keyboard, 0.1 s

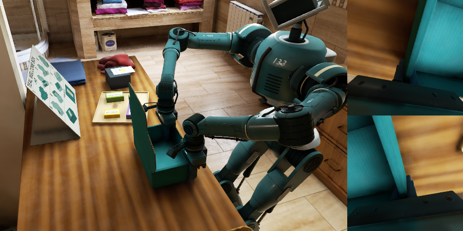R -14 748 983, 0 100 0, -35 0 94, 9. L 81 746 762, 0 100 0, -34 0 94, 9. Base. Camera 778, 1 55 83, 100 -3 0

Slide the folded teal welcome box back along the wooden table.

R> x9 L> x8 B 15 -9 0.0
